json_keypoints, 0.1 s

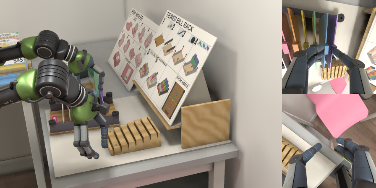R 484 -407 130, 18 -19 -97, -73 -69 0, 38, tips 0 -28 145, 12 27 146, -12 27 146. L 558 14 119, 36 -4 -93, 93 -9 36, 21, tips 0 19 145, 12 -19 147, -12 -19 146. Base. Camera 352 -1324 691, 25 88 -41, 95 -29 -5
{"right": {"points": [462.9, -385.1, 245.5, 505.4, -387.5, 129.7, 463.4, -427.2, 129.5], "thumb": [0.0, -28.1, 144.9], "index": [11.5, 27.0, 146.2], "middle": [-11.5, 26.7, 146.3]}, "left": {"points": [515.4, 19.3, 231.5, 577.1, 12.5, 126.8, 539.0, 16.4, 112.1], "thumb": [0.0, 19.3, 145.2], "index": [11.5, -19.0, 146.9], "middle": [-11.5, -18.7, 146.5]}, "base": [0.0, 0.0, 0.000]}

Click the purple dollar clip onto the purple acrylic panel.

{"right": {"points": [464.7, -385.3, 244.7, 507.1, -387.6, 128.8, 465.0, -427.5, 128.7], "thumb": [0.0, -27.4, 144.9], "index": [11.5, 27.0, 146.1], "middle": [-11.5, 25.9, 146.2]}, "left": {"points": [519.1, 19.6, 234.3, 569.9, 14.0, 124.7, 542.3, 16.8, 115.7], "thumb": [0.0, 9.1, 143.2], "index": [11.5, -18.5, 146.6], "middle": [-11.5, -18.2, 146.0]}, "base": [0.1, -0.1, 0.000]}
